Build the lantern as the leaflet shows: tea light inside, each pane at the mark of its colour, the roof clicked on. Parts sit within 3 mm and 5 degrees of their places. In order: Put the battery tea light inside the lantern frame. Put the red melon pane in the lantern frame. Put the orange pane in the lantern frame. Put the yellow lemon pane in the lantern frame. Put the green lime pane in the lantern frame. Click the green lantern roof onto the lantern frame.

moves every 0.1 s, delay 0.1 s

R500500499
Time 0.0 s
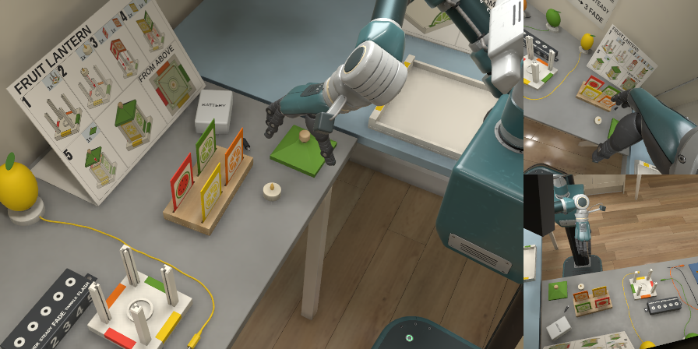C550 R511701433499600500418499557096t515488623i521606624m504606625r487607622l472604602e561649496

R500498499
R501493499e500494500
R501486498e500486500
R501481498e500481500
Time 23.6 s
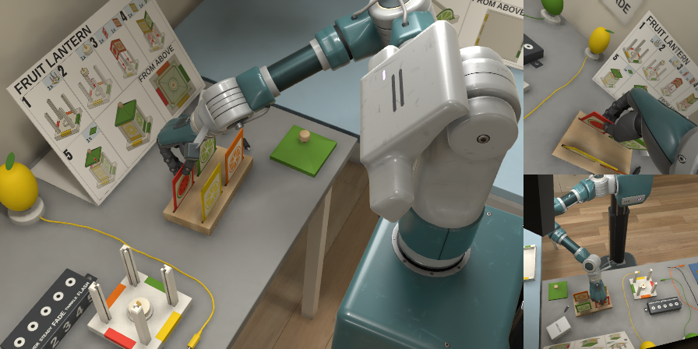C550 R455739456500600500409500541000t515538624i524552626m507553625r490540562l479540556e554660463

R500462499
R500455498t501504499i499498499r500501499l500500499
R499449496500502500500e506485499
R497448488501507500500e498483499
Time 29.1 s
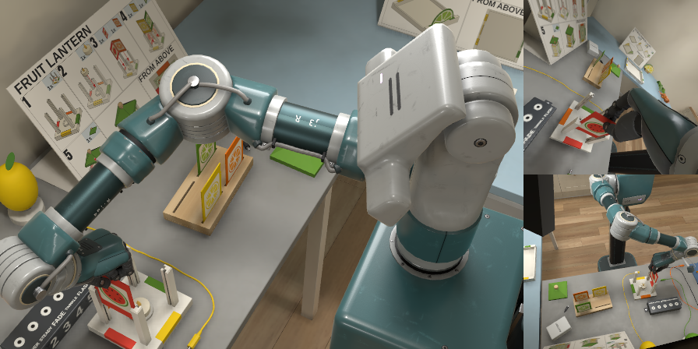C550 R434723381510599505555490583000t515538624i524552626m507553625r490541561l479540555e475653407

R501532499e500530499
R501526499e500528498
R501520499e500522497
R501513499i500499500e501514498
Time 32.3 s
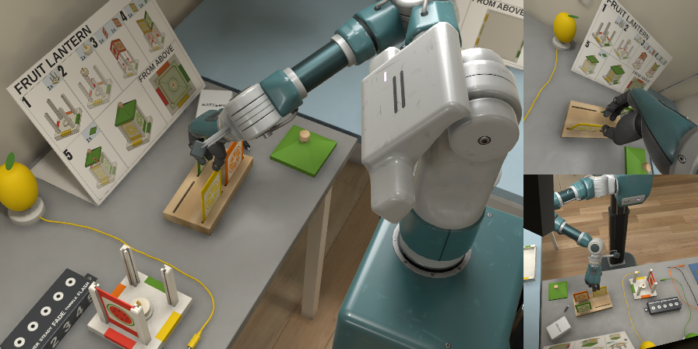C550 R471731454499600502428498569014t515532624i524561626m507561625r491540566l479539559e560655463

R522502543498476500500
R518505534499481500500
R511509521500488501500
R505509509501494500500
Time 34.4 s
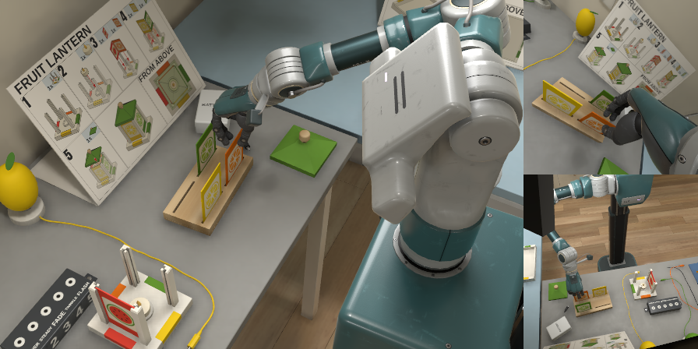C550 R480739473500600501409499541014t515532624i524561626m507561625r491540566l479539559e580660459

R501505499t500505500i499493499m500495500
Rt500505500i499493499m500494500
Rt500505500m500494500
Rt500503500i500498500
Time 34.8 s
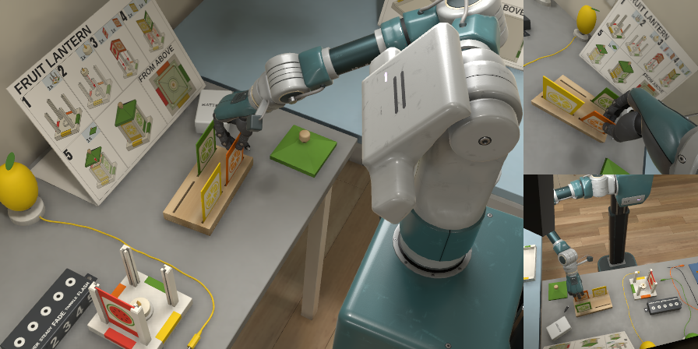C550 R480742473499600501409499541002t515538625i524553625m507555626r491540566l479539559e579660460

Rt500504498i500498499m499499499r500500499
Rr500500498l500501498
Rr500500497
R500498498l501500497
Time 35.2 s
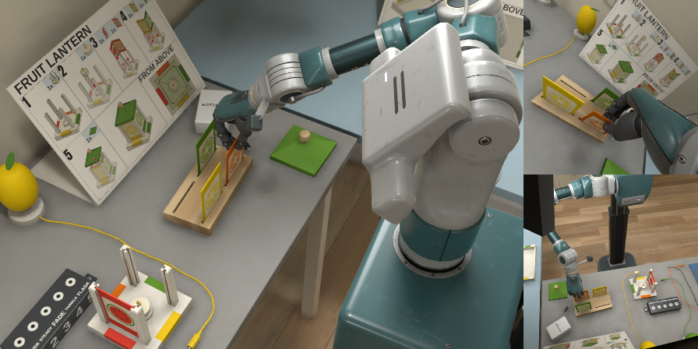C550 R480742473499600501409499541000t515538624i524553625m506553625r491540564l479539558e579660460

R500489498i499498499r500501498l500500498
R500479498
R500469498
R500462498r499501498l500501499
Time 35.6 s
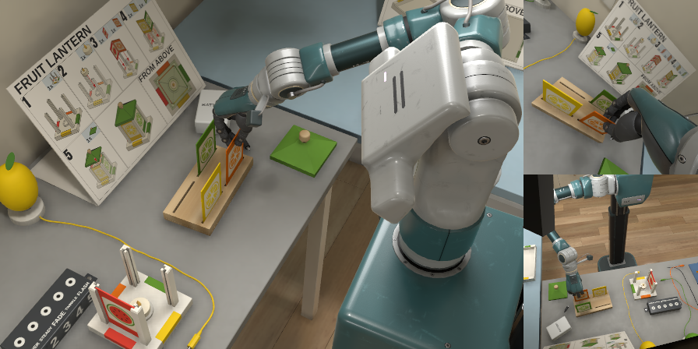C550 R480738473499600501409499541000t515538624i524552625m506553625r491541562l479540556e581660459

R499453499
R497448496500500500500
R492450487
R485456476500501501500
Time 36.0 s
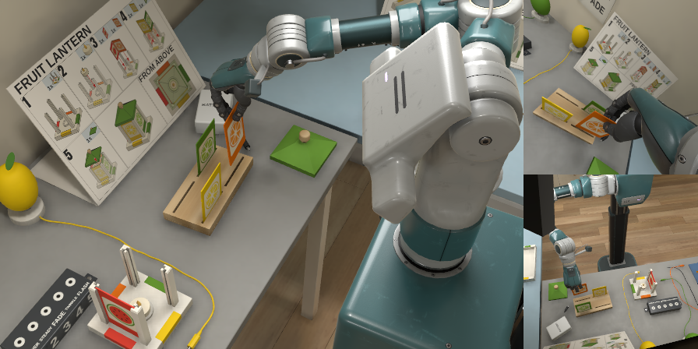C550 R480719472499600501409499541000t515539624i524552625m506554625r490542560l478541555e585660458

R477468465
R473480458501501501500
R471490454501501501500
R471496453501502501500e460484507
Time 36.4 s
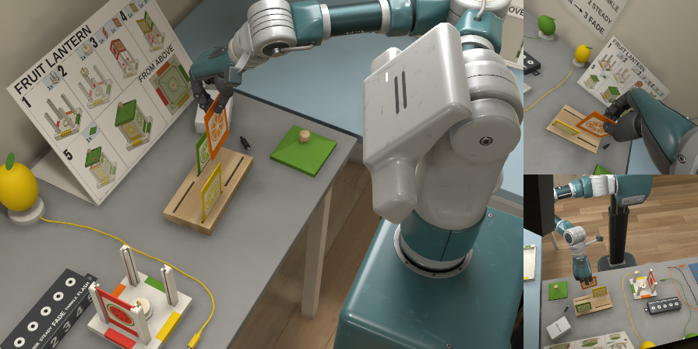C550 R470704457497600501410497543000t515539624i524552625m506554625r490542560l478541555e573654461

R470499452e456483506
R470499452500501501500e453484503
R470500453500501501500
R470499453501502502500
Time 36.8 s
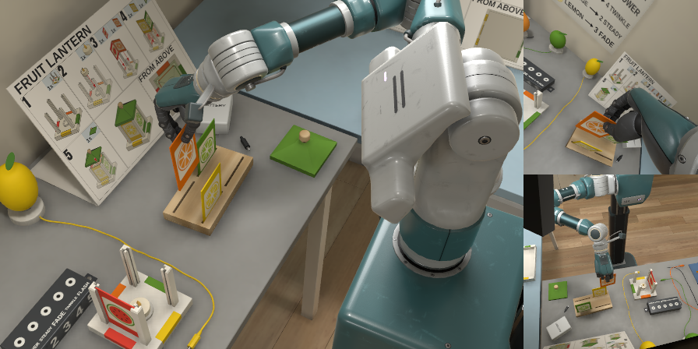C550 R458704439496600502410496544000t515539624i524552625m506554625r490542560l478541555e557649463

R471499453
R471499453501501502500
R470500453501501502500e445491483
R470500453e446490479
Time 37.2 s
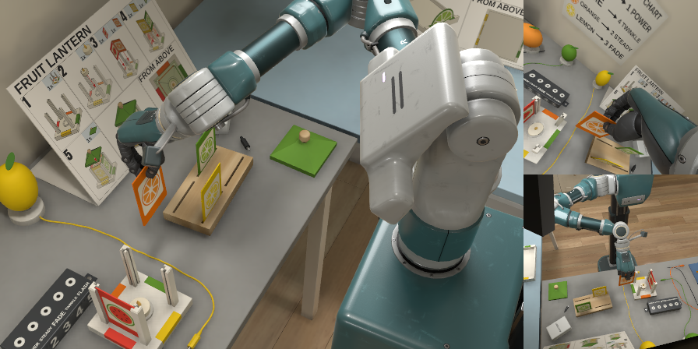C550 R443703417494600503412493546000t515539624i524552625m506554625r490542560l478541555e527643457

R472501456501501501500
R476503461501502501500
R483506471
R490507482500500501500
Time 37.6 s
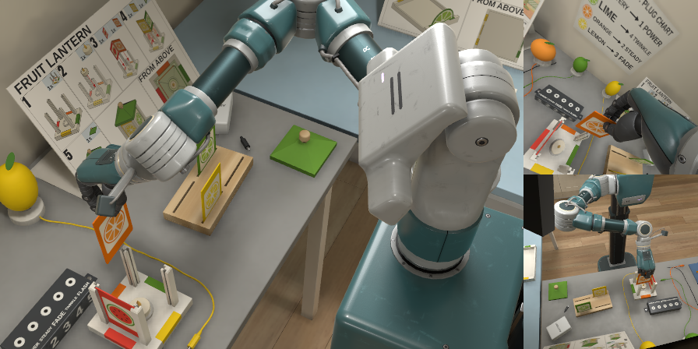C550 R432705399493600504413492548000t515539624i524552625m506554625r490542560l478541555e508642447

R497505492500500501500
hold
hold
hold
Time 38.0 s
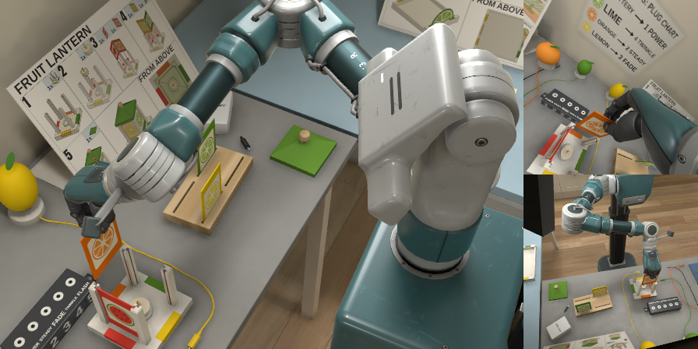C550 R430706396492600504413491548000t515539624i524552625m506554625r490542560l478541555e506643446

hold
R499501498500502500500
R499502497500503500500
R499503497500504500500
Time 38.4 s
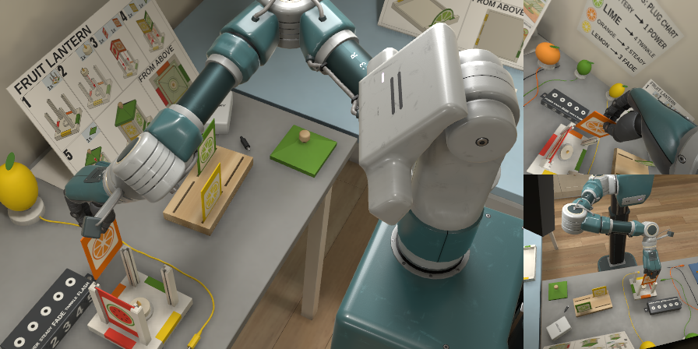C550 R430707396492600504413491549000t515539624i524552625m506554625r490542560l478541555e506643446

R500503497500504500500
R501504498
R501505498
R501505499
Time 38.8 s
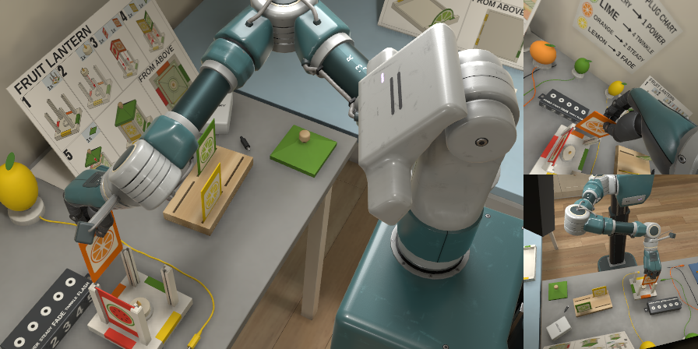C550 R429709396492600504416491553000t515539624i524552625m506554625r490542560l478541555e504644445

R500505499
R500505499
R500505498
hold
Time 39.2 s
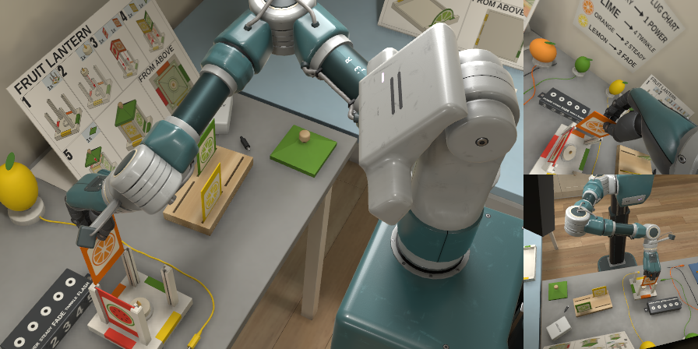C550 R429711396493600504416491553000t515539624i524552625m506554625r490542560l478541555e504645445

hold
hold
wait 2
R501509499
R502518499
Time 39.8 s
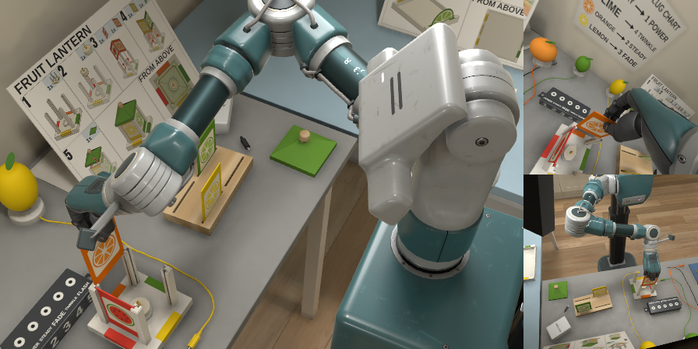C550 R429711396492600504416491553000t515539624i524552625m506554625r490542560l478541555e503645445

R502525498
R501528498
R501532498
R501534499
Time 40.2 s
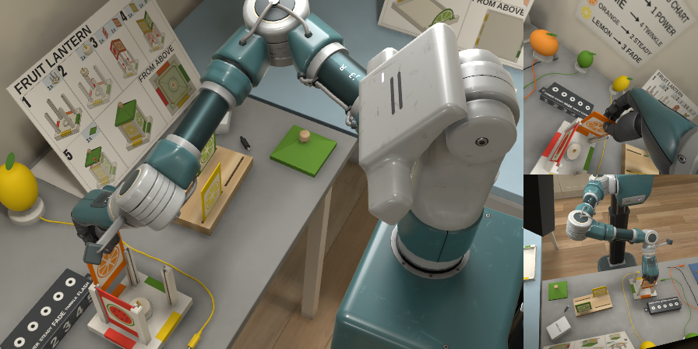C550 R429723396493600504416491553000t515539624i524552625m506554625r490542560l478541555e501653444

R501531498500500501500
R502527498
R502519498
R501513499t500502500
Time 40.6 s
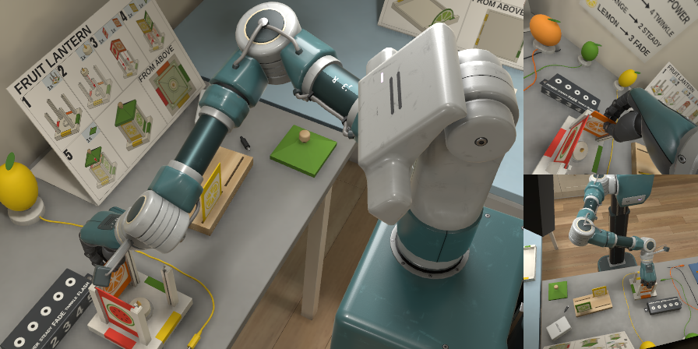C550 R430736396492600504416491554000t515539624i524553625m506554626r490542560l478541555e500660443

R501508498t500501500i500499500m500499500
R501504498t500499500i500501500m500501500
Rt500498500i500501500
Rt500497500i500502500m500502500
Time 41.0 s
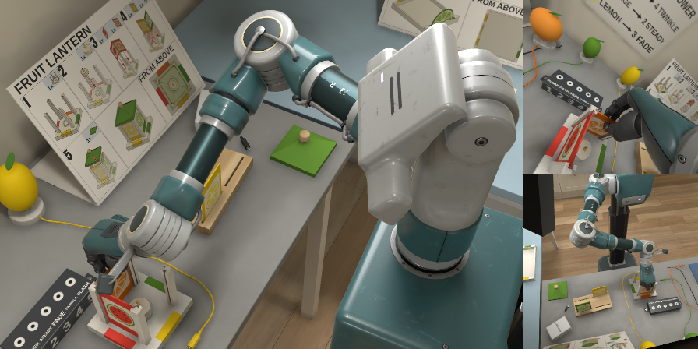C550 R430739396492600504416491553001t515539624i524554625m506555626r490542560l478541555e500662443

Rt500497500i500502500m500502500
R500500499t500496500i500504500m500504500
Ri500505500m500504500r500500502l500500501
Rr500499503l500500502
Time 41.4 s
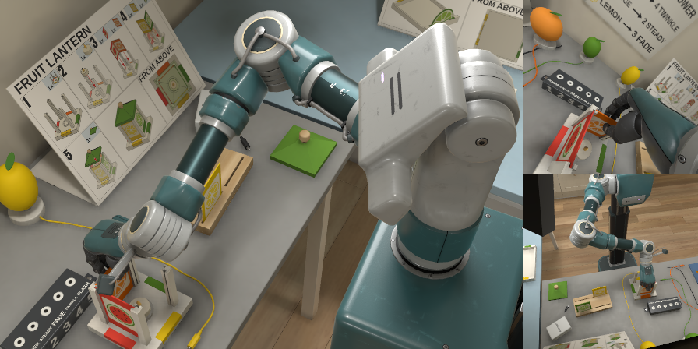C550 R430739396492600504416491553008t515535624i524557625m506558626r490542560l478541555e500662443

R501496499r500498503
R501488499r500499503l500500502
R503481502
R512481514500499499500r500500502
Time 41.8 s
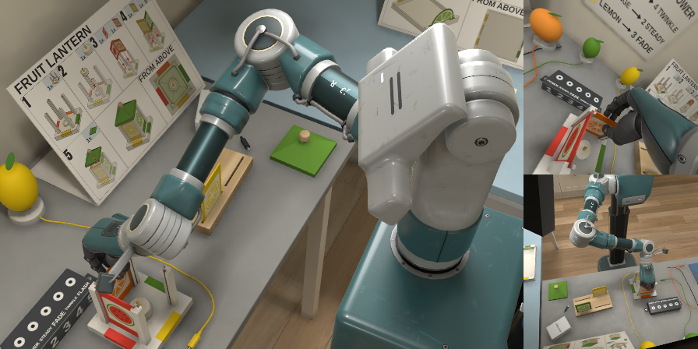C550 R430736396492600504416491553012t515534624i524560625m506560626r490540564l478541557e501659444

R522485527500498498500
R529491537499497498500l501499501e543486527
R532496540499497498500
R532499540499497499500
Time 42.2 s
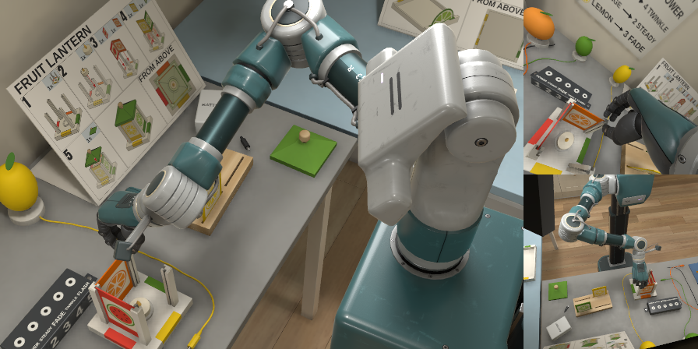C550 R438731406494600504414493551012t515533624i524560625m506560626r490540566l478540558e513655452

R532500539499497498500l500499501
R532499539499497498500
R532499539499497498500
R532500540500496498500
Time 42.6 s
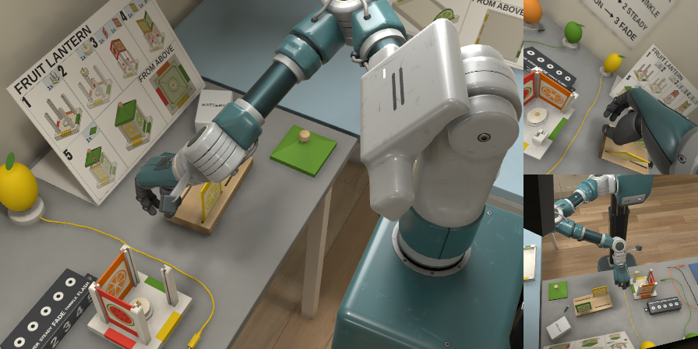C550 R451731424496600502412495547012t515533624i524560625m506560626r490540566l478539559e536653461

R531500539500496499500l501500500
R529503537499497499500e554509500
R525505532499498499500e543511497
R517508521500499498500
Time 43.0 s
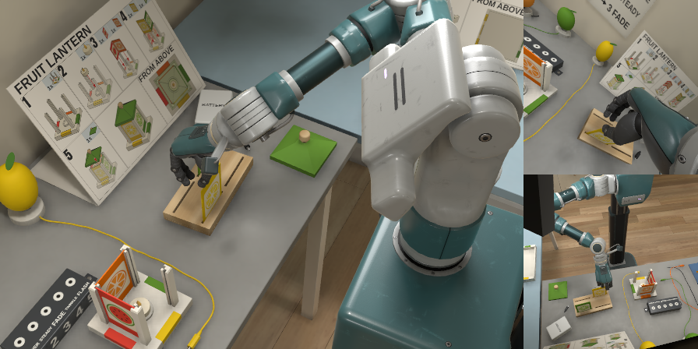C550 R466732444498600501409498542012t515533624i524560625m506560626r490540566l479539560e564657463

R509508510
R503505503
R502502500
hold
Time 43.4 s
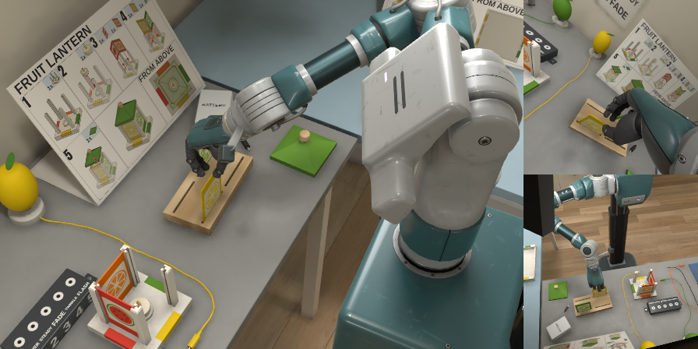C550 R469734449499600501409499542012t515533624i524560625m506560626r490540566l479539559e567658462

hold
hold
R500506500500499500500
R500513501
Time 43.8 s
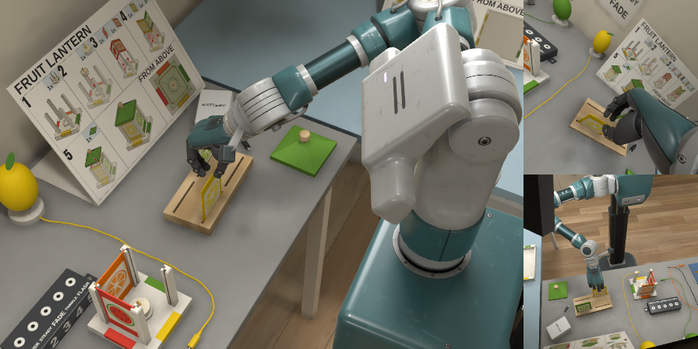C550 R470734449499600501409499542012t515533624i524560625m506560626r490540566l479539559e567658462

R500516500
R500513499t500502500i500497500m500496499
R500508499t500504500i500495500m500494499
R501504498i500495500
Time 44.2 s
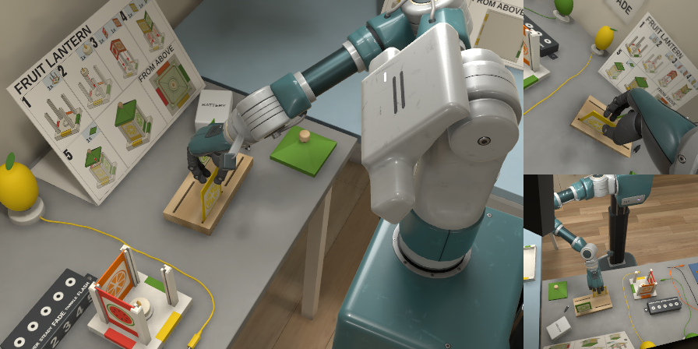C550 R470741449500600500409499541011t515534624i524560626m506560626r490540566l479539559e565659463

Rt500504500i500494500m500495500
R500500498t500503500i500494499m500496500
Rt500503500i500496499m500496500
Rt500501499i499498499m500500499
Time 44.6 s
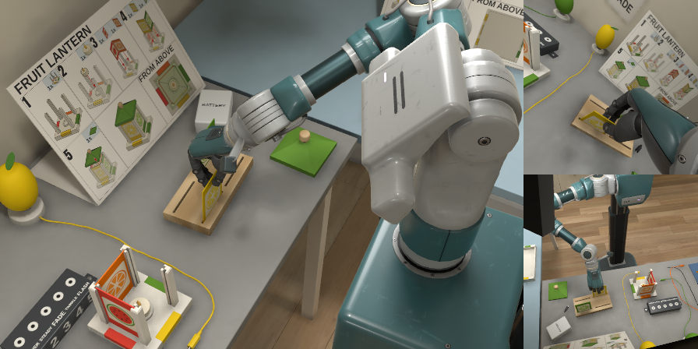C550 R470742449499600501409499541000t515538624i524552626m506553625r490540566l479539559e565659463

Rt501504498m500499499r500501498l500500498
Rr500500497
R501498499t501505499i499498499r500500497l500500497
R501490499t500504499r500500497l500501498
R500479499m500498499r500501498
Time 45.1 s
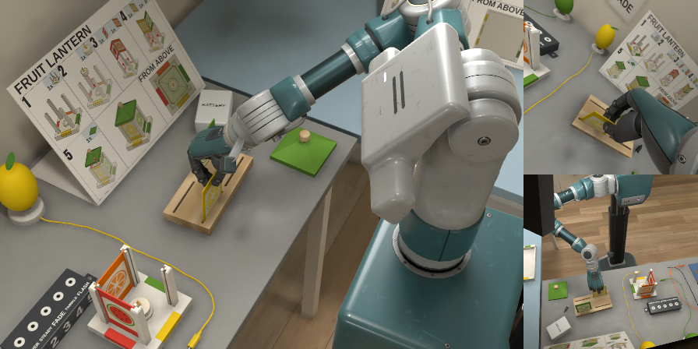C550 R470742449499600500409499541000t515538624i524553625m506553625r490540563l479539557e565659463

R500469498i500497500r500501498l500501499
R500463498
R499454498
R499449496
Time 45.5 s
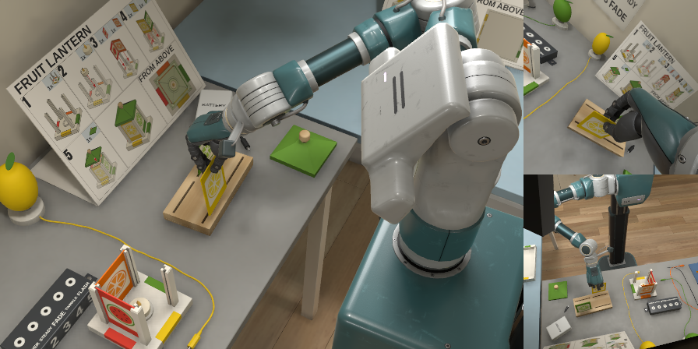C550 R470727449499600501409499541000t515538624i524552626m506553625r490541561l478540555e570657462

R496450486501500501500e503487499
R492456474501501501500
R487467462501502501500
R484480453
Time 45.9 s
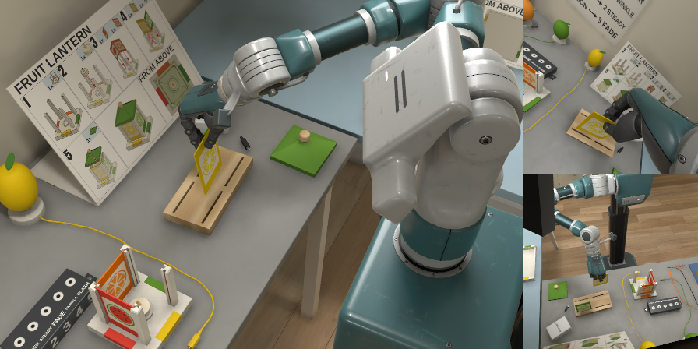C550 R467707442498600502409497542000t515538624i524552626m506553625r490541561l478540555e566650462

R483490449501502501500
R483496447501502502500
R483498447501502502500e446484494
R484499447e443483489
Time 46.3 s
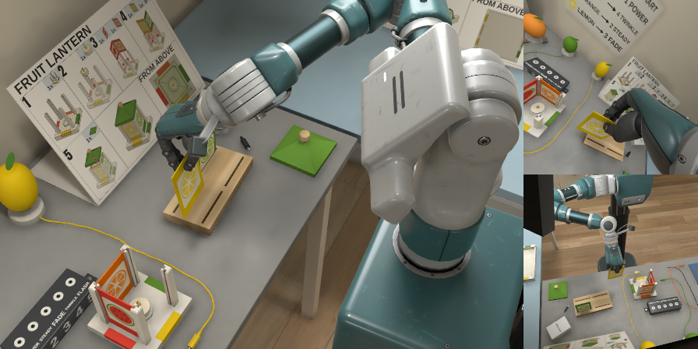C550 R461704423496600503410495544000t515538624i524552626m506553625r490541561l478540555e550645462

R484500447501502501500e440485483
R483501447501502502500
R484501451501502502500
R487503457
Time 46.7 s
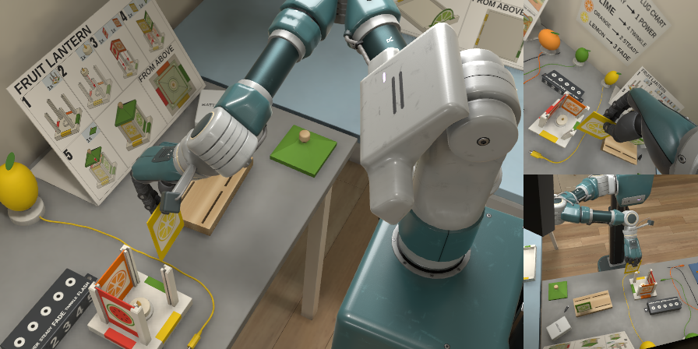C550 R453704400494600504412493546000t515538624i524552626m506553625r490541561l478540555e523639455

R491505468500501501500
R494507480
R498505491500500501500
R500502497
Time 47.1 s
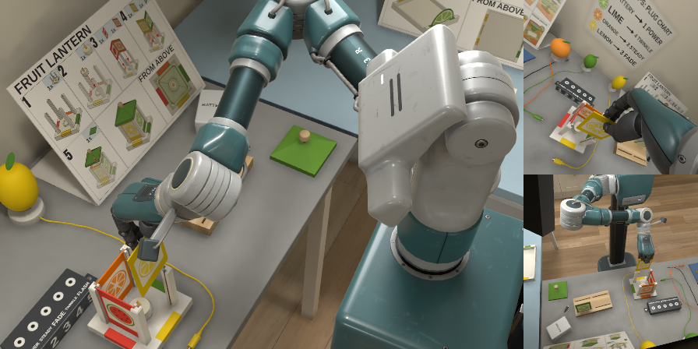C550 R449706386493600504413491548000t515538624i524552626m506553625r490541561l478540555e507639446

hold
hold
hold
R500501497499502501500
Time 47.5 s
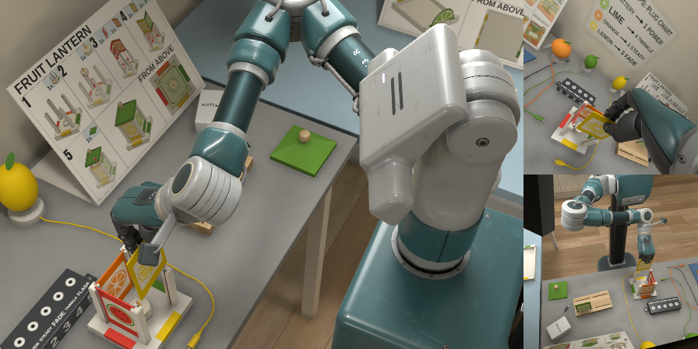C550 R448706386492600504413491548000t515538624i524552626m506553625r490541561l478540555e507639445

R501502497498504502500
R501502497498504503500
R501502497498503503500
R500504498499502501500
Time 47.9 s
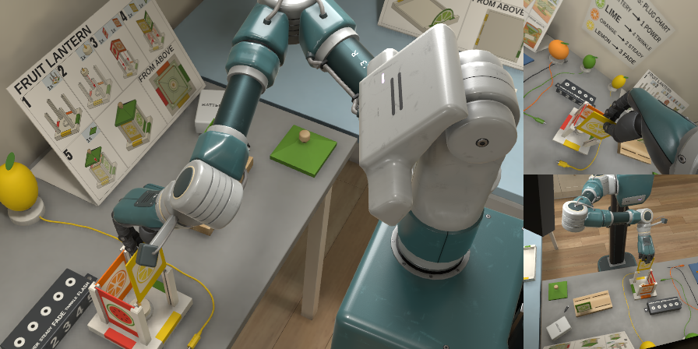C550 R448707385489599502415490552000t515538624i524552626m506553625r490541561l478540555e506640445

R500505499
R500505499
R501506498
R501506498
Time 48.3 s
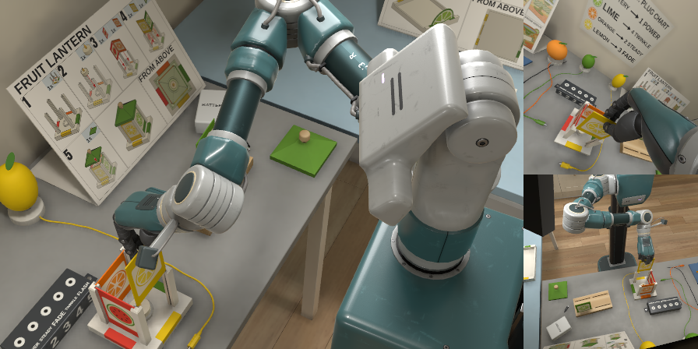C550 R448709385489599501416490553000t515538624i524552626m506553625r490541561l478540555e505642445

R501505498
hold
hold
hold
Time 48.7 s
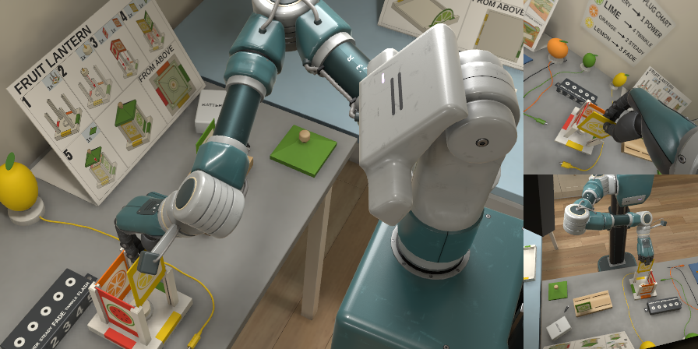C550 R448711385489599501416490553000t515538624i524552626m506553625r490541561l478540555e505643445

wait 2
R500509500
R500519500499500500500
R500525499t501504499e497513501
R501528499
